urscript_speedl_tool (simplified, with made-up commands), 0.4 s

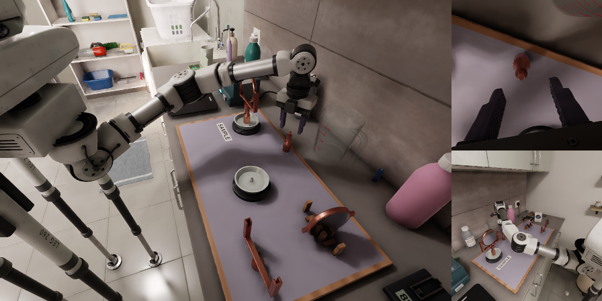R 217 439 597, 4 100 -1, 79 -4 -62, 54. Base. Camera 572, -1 67 74, 100 1 0

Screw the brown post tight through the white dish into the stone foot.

speedl(in_tool([0.021, -0.003, 0.140, 0.06, -0.05, -0.11]), a=5)
rq_move(131)
set_base([0.000, 0.000, 0.000])
